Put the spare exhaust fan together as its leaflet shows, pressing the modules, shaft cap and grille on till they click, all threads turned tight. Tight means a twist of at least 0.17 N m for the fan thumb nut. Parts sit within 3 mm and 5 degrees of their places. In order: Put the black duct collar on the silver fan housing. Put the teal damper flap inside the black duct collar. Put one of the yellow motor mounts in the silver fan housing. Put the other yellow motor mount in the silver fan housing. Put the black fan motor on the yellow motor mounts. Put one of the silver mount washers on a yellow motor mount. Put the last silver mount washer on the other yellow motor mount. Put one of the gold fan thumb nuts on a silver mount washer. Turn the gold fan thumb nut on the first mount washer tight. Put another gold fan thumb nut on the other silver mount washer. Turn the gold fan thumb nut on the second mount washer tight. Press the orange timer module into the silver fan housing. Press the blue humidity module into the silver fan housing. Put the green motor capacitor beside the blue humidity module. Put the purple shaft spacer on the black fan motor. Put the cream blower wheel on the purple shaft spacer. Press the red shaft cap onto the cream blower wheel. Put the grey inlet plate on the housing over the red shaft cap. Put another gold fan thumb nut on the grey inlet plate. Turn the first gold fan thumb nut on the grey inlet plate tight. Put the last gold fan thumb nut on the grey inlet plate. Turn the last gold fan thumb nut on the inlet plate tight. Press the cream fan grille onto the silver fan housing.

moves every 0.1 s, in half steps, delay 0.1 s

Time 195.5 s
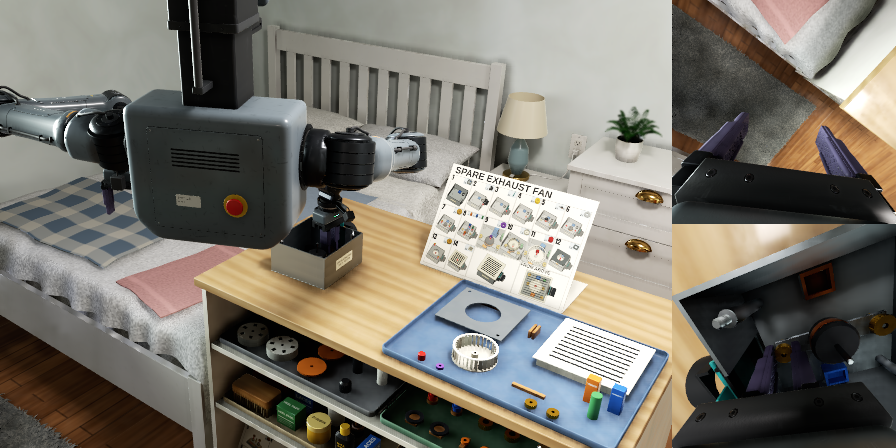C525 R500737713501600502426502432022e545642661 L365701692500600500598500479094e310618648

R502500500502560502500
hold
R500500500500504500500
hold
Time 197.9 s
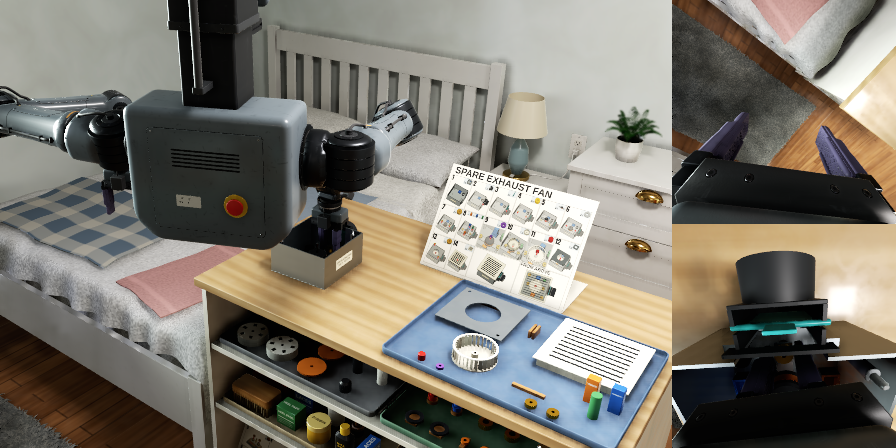C525 R500737713502600502593499463030e540625666 L365701692500600500598500479094e310618648

R500500500498396498500e492484504 Le500496500
R500500500498398498500e500504498 Le498506500
R500500500498398498500
R500500500498398498500e498498502
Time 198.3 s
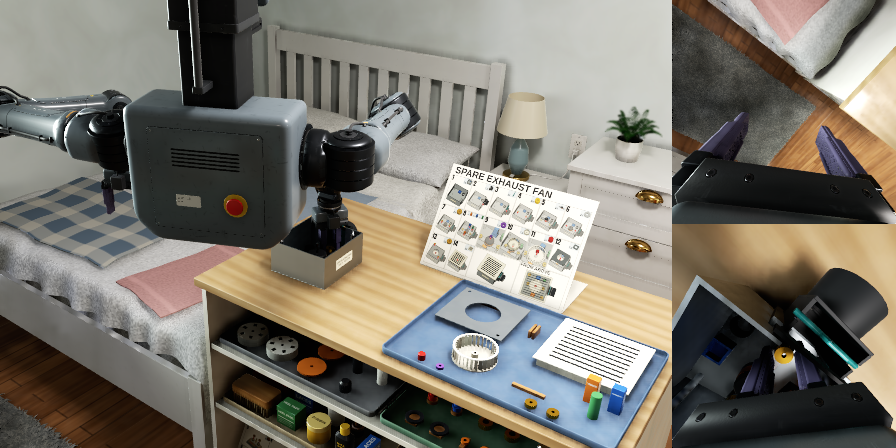C525 R501737713502600502587498549030e538621667 L365701692500600500598500479094e310618648

R498498500498398498500e502504500
R500500500498398498500e500502500
R502500500500398498500e500496500 Le500496498
R500502498500396498500e504500500
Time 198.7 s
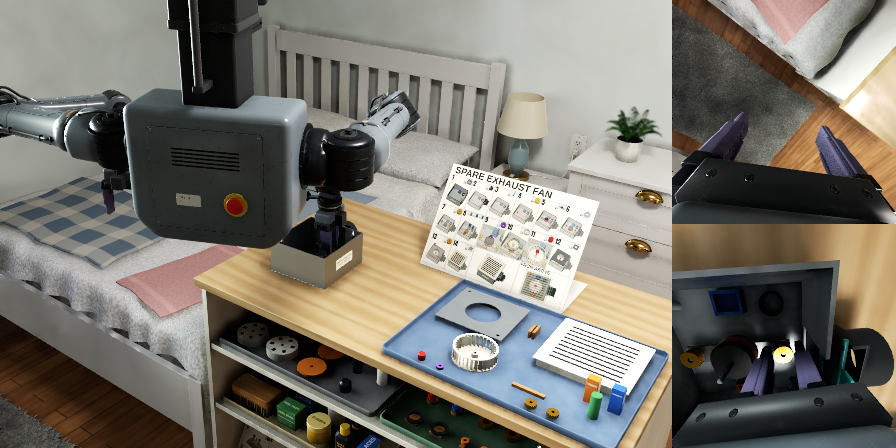C525 R500737713501600502537498593030e538621667 L365701692500600500598500479094e310618648

R500500500498398498500
R500498502498404498500
R500498502500440498500
R500500498500480498500
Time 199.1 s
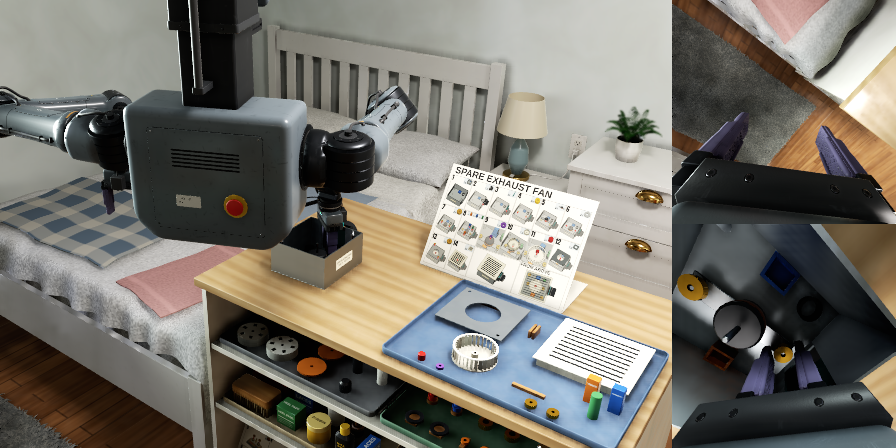C525 R500737713501600502464498593030e536618668 L365701692500600500598500479094e310618648

hold
R500500500500500500470
hold
hold
hold
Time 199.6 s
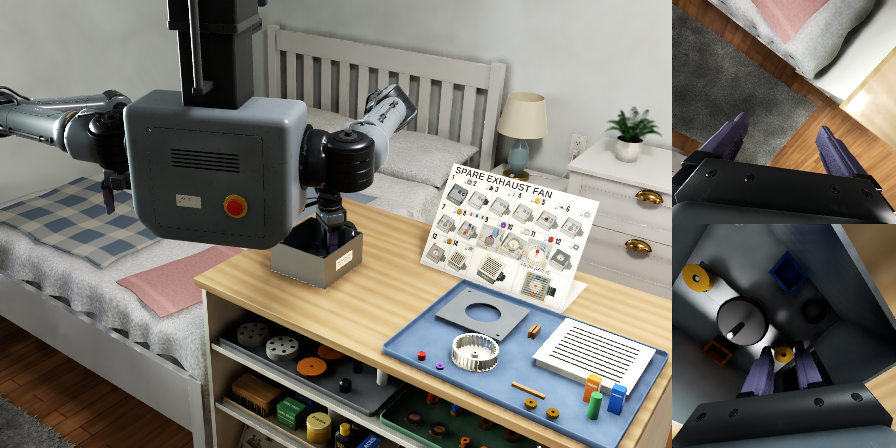C525 R500737713502600502463498593030e535618668 L365701692500600500598500479094e310618648

hold
hold
R500500500500508500500
R500500500500544502500
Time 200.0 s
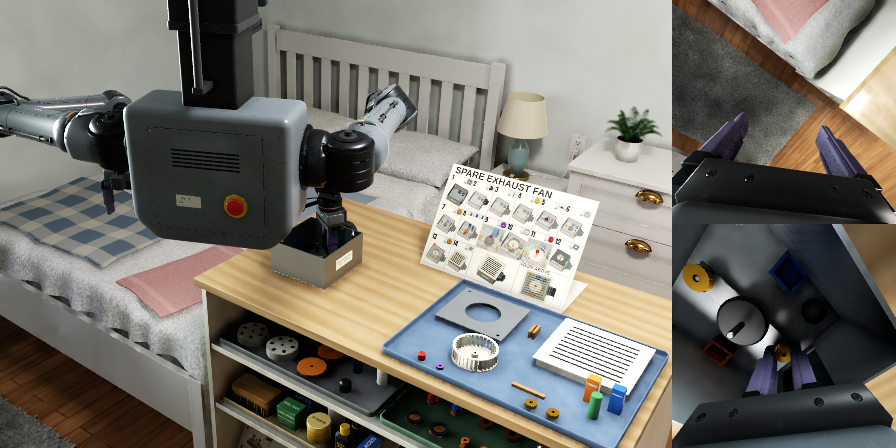C525 R500737713502600502463499593022e535618668 L365701692500600500598500479094e310618648

R500502500502582502500
R500502500502600502500
R500502502502602504500
R500502502504602504500
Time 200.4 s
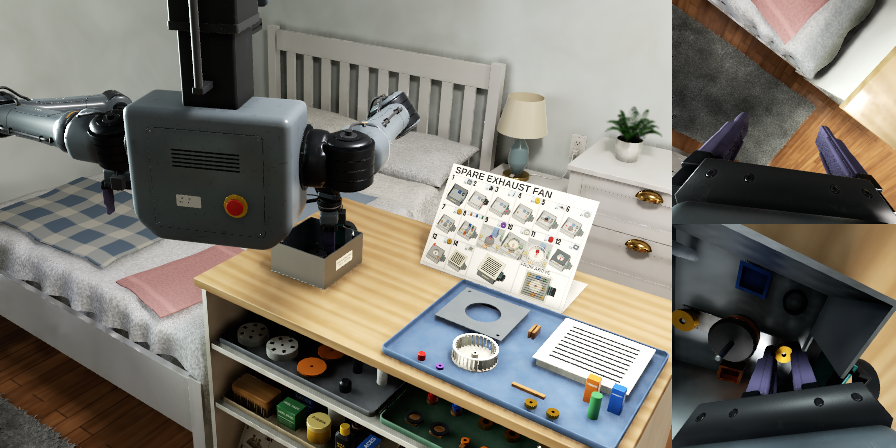C525 R500737713502600501514498599022e538622667 L365701692500600500598500479094e310618648

R500502502504604502500
R500502502502604502500
R500502502504602502500
R500502502504602502500
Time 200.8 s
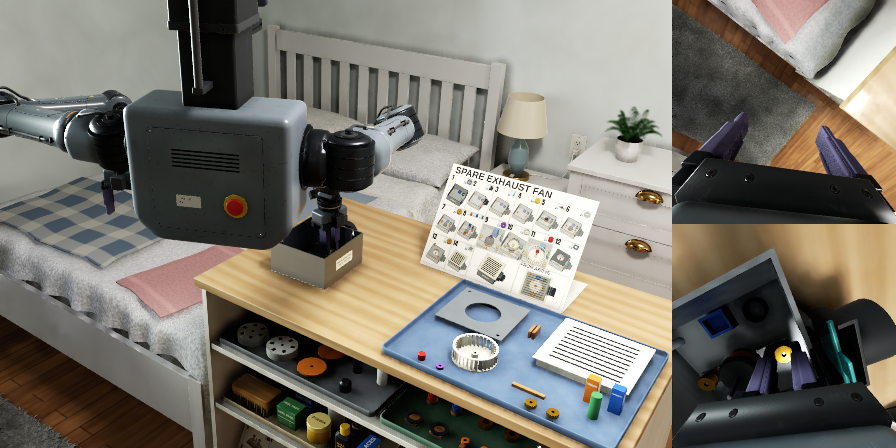C525 R500737713502600501580498560022e541629665 L365701692500600500598500479094e310618648

R500502502504604504500
R500502502502604504500
R500502502502602502500
R500502502502602502500
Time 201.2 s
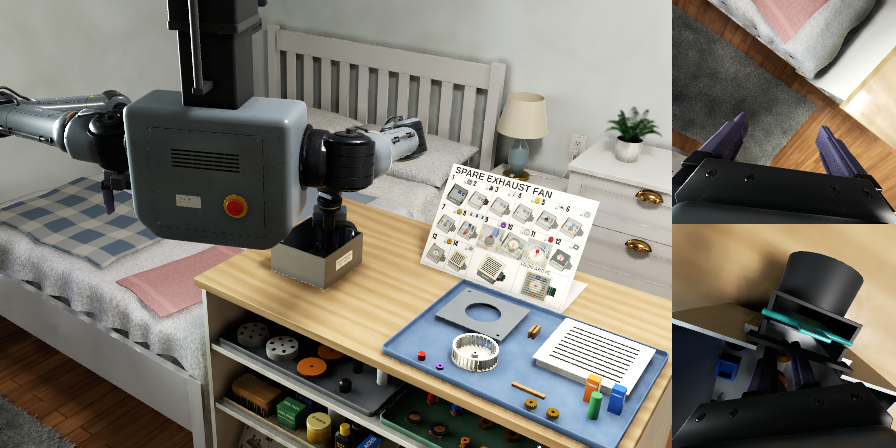C525 R500737713501600501599499486022e544636663 L365701692500600500598500479094e310618648

R500502502502604502500
R500502502504604502500
R500502502504602504500e506514492
R502502502504602504500e506500496
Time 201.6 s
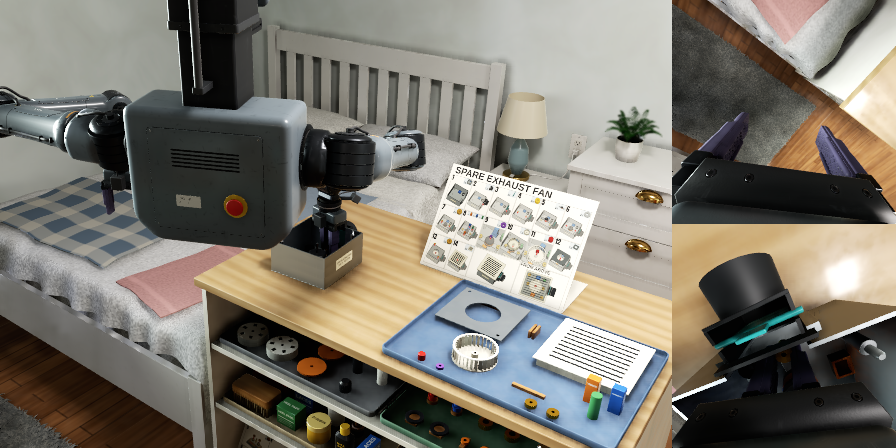C525 R500737713502600501560500420022e544642662 L365701692500600500598500479094e310618648

R502502502502602502500
R502502502502604502500e502504498
R502502500504604502500e504496500
R502502500504602502500e504496500
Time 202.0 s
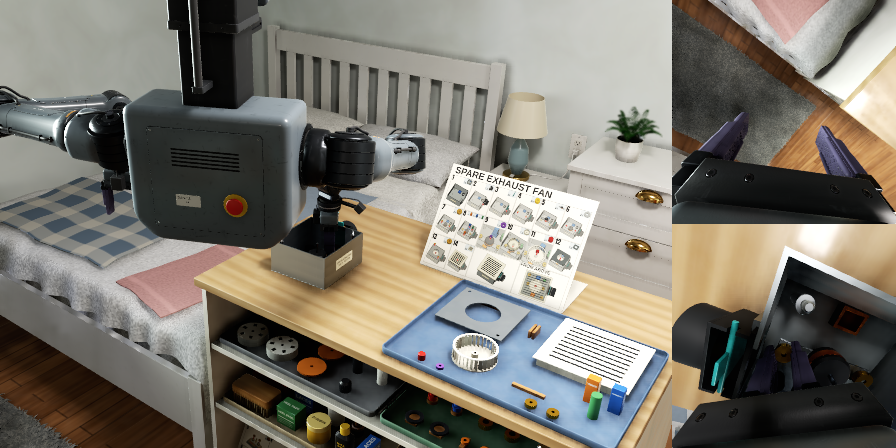C525 R500737713501600501486501401022e544642661 L365701692500600500598500479094e310618648

R502502500504602502500e502498500
R502502500502604502500e502502498
R500502500502596502500e502502498
R500502500502558502500
